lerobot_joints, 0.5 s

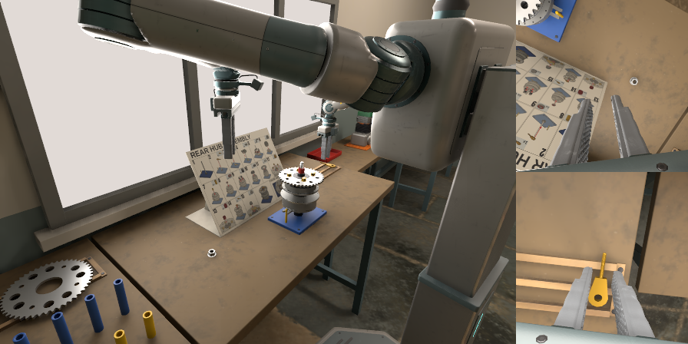R joints 80 49 -109 76 -90 63 -159, 651 -422 55, -1 1 -100, 14 -99 -1, 28. L joints 120 62 -123 133 96 -76 -69, 440 315 297, 0 0 -100, -70 72 0, 27. Torso joints 868. Base. Camera -228 752 579, 71 -58 -40, -63 -78 1
{"right_j1.pos": 80.3, "right_j2.pos": 48.5, "right_j3.pos": -109.4, "right_j4.pos": 76.2, "right_j5.pos": -89.5, "right_j6.pos": 62.5, "right_j7.pos": -159.2, "right_grip.pos": 22, "left_j1.pos": 120.4, "left_j2.pos": 61.8, "left_j3.pos": -123.1, "left_j4.pos": 133.4, "left_j5.pos": 96.1, "left_j6.pos": -76.2, "left_j7.pos": -68.9, "left_grip.pos": 21, "t1.pos": 868.3, "forward.pos": 0.0, "left.pos": 0.0, "turn_left.pos": 0.0}

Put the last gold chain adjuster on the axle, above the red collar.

{"right_j1.pos": 80.0, "right_j2.pos": 48.2, "right_j3.pos": -109.5, "right_j4.pos": 75.9, "right_j5.pos": -90.0, "right_j6.pos": 62.1, "right_j7.pos": -159.0, "right_grip.pos": 22, "left_j1.pos": 120.4, "left_j2.pos": 61.8, "left_j3.pos": -123.1, "left_j4.pos": 133.4, "left_j5.pos": 96.1, "left_j6.pos": -76.2, "left_j7.pos": -68.9, "left_grip.pos": 21, "t1.pos": 868.3, "forward.pos": 0.0, "left.pos": 0.0, "turn_left.pos": 0.0}
